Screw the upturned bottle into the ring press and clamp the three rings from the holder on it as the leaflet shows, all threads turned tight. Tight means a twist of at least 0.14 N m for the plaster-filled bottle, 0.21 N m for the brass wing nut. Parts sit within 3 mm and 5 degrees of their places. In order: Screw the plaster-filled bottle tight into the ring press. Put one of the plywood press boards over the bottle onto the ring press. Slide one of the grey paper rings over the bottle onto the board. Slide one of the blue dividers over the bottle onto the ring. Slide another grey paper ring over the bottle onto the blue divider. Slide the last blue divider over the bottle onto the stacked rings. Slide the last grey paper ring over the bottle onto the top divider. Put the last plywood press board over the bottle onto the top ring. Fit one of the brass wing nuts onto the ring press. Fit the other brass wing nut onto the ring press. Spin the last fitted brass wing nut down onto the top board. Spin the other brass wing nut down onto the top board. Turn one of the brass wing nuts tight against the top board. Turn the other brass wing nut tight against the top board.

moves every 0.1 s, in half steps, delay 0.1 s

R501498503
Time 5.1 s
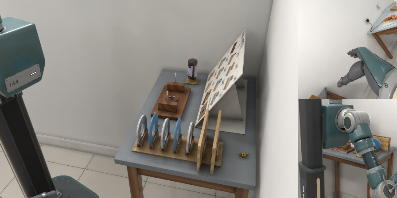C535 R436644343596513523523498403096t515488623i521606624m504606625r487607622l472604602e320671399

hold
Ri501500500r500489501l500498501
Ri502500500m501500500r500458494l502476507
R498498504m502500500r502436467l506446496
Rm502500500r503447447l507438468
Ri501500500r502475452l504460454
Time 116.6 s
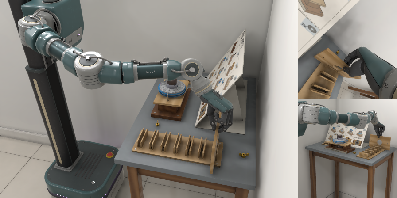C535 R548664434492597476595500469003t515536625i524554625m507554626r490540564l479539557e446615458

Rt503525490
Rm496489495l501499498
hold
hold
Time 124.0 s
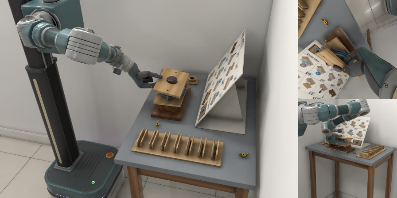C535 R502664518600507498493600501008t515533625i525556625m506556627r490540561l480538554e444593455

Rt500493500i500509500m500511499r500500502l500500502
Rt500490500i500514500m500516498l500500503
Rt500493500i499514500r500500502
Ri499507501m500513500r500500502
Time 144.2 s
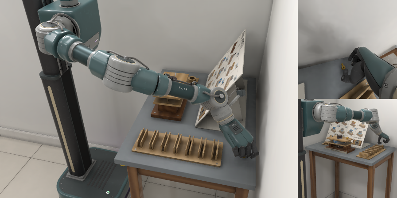C535 R571688427521598505547494412019t517523606i517571607m506544574r490540566l479540559e471611442

R502526510t500505500i500495500
R502536510
R500532504i500495500
R498520504i500495500
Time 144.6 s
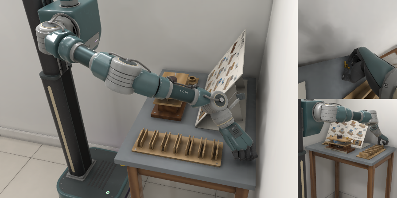C535 R572693428521598505547494412012t517527606i517566607m506544574r490540566l479540559e472614444

Rt500501500
R496500503t501502500i501495500
Rt501503500i501495500
Rt500503500
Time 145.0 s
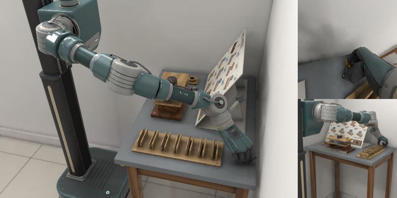C535 R572695428521598505547494412007t518530606i518560608m506544574r490540566l479540559e473616445

Rt500504500i500495500
Ri500495500
Rt500499500i500499499
Rt500502498i501497497m500500498r500500499l500500499
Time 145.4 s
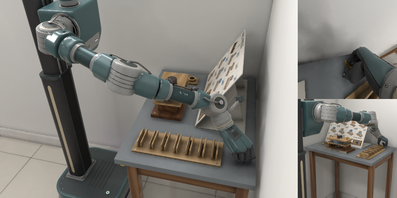C535 R572695428521598505547494412003t518533606i518557609m506544574r490540566l479540559e473616445

R497498501t500506497i501495496m500500497r500500497l500500497
R496490500t501507497i501494496m500500497
R492480494i501494497m500500497r500500497
R482462486t500503499i501495499m500500497r500500497l501501498e488472476
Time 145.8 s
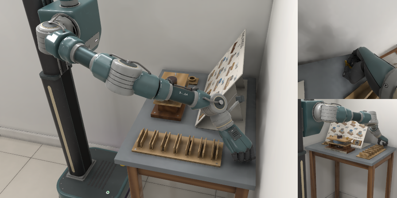C535 R572694428521598505547494412002t518533606i518558607m506544571r490540563l479540557e473616445

R470446480498498499500t500502499i501496499m500500497l501501498e472456458
R451426477498494499500m500500497r500500497l500501498e451440438
R437420483500488500500m500500497l500500498
R423418496502478501500r500501498l500500498
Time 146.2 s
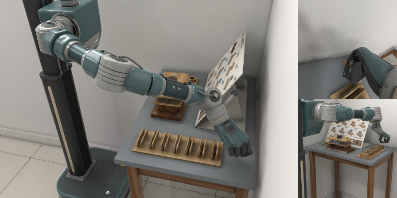C535 R565683424522597504549493413002t518534606i519557608m506544567r490540560l479541554e467607437

R416420515502468501500t500503498i500495497m500501498r500501498l500501498
R409422532500458500500t500504498i501494497m500501498l500501498e395450434
R408424542500452500500t500505497i501493496m500501498r500501498e394454445
R410430552499446502500m500501498e397464455
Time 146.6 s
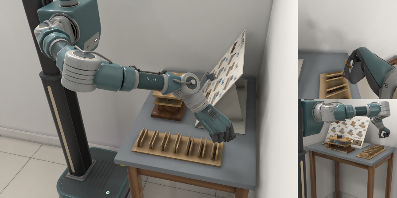C535 R548667427521597509567493426002t518534606i519557608m506545565r490541558l478541552e448596422

R415436560501440503500t500506497i501492496l500500499e403474465
R425452574501430503500m500500499r499501499e418482475
R436468588502422501500e440490485
R448482604500414500500r499501499e468494492
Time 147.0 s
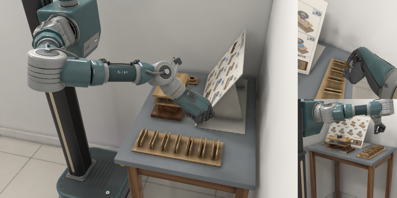C535 R532656440514598517592493461002t517534606i518557608m506545563r490542556l478542551e428590415

R456494610500408500500e494500499
R463498614500406500500e509514500
R465500615502406501500e526536502
R461500619502404501500e537538506
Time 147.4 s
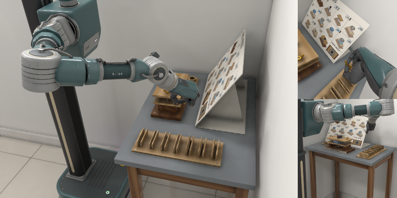C535 R523655461502598521598493521002t517534606i518557608m506545563r489542556l478542551e425590414

R459500623502402501500
R462500629503404499500
R472500632503408499500
R486504630502420501500e606522548
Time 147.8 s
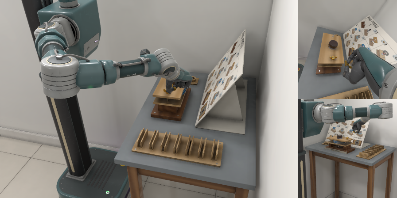C535 R515655488487598517559493581002t517534606i518557608m506545563r489542556l478542551e440598418

R502508630502432501500e615518564
R514510629500444500500t500504498i501494497r500501500e614516575
R519514627500450500500t501503498i501495497e610518587
R522512622500454500500t501504498i501494497e600518595
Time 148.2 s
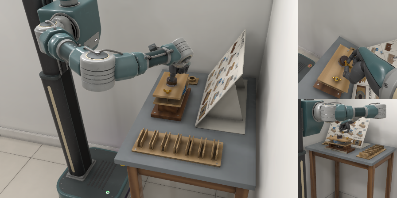C535 R516657510482598511524494597002t517534606i518557608m506545563r490543556l478542551e457600428

R522516618500458500500t501505497e590526601
R519520598500466500500i501493496e568528590
R512526572500476500500t500506496i501492495e550524573
R507524542501486498500e525520542
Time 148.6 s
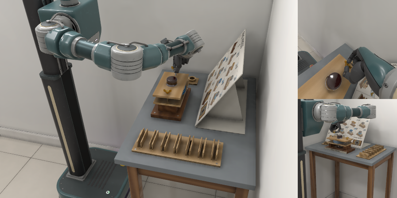C535 R521660531479598506497494600002t518534606i518557608m506545563r490543556l478542551e476604447

R501520519501494498500e510514519
R500512504t500504498i501494497
Rt500502499i501496498
R499500502m500500501r500500501l501500501
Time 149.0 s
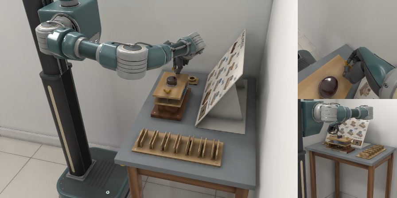C535 R522664535479598505493493600002t518534606i518557608m506545563r490543556l478542551e479607453

Rr500499501
Rm500499502
R499500502
R499504502500500504500
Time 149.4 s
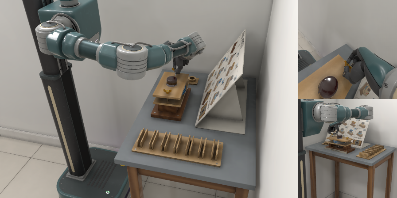C535 R522664535479598505493493600002t518534606i519557608m506544564r490542557l478542552e479607453

R501506503500500509500
R501508503500500509500
R499508502
R499508502
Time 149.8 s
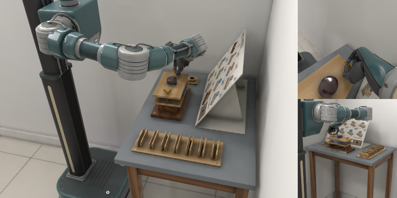C535 R522665535474596505493493600002t518534606i519557608m506544565r490542557l478542552e480608455

R499506502
hold
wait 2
R496500503
Re497526501
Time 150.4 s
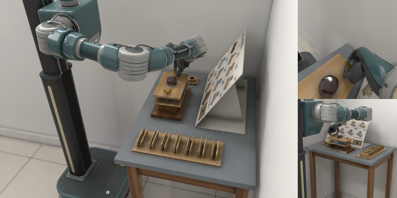C535 R522666535474596505493493600002t518534606i519557608m506544565r490542557l478542552e480609455

R498500504e495552504
Re492568507
Rr500500501e490568511
R499498502l500500501e490566515
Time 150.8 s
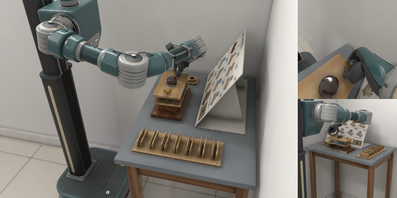C535 R522666535474596505493493600002t518534606i519557608m506544565r490542557l478542552e479617455

Re490566520
Re490564524
R498500504e490560528
R498502504e492542523
